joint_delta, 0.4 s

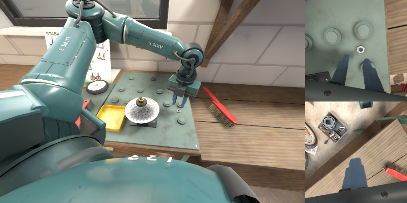R joints 134 62 -109 117 -63 99 -127, 361 -268 194, 0 0 -100, 0 100 0, 0. L joints 116 33 -115 108 -72 75 71, 424 121 64, 0 1 -100, 5 -100 -1, 28. Torso joints 292. Base. Head 33 45. Camera 97 45 392, 59 39 -71, 55 -84 0

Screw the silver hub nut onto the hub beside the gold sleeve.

L469477490472480475518500 B500500500 E499500
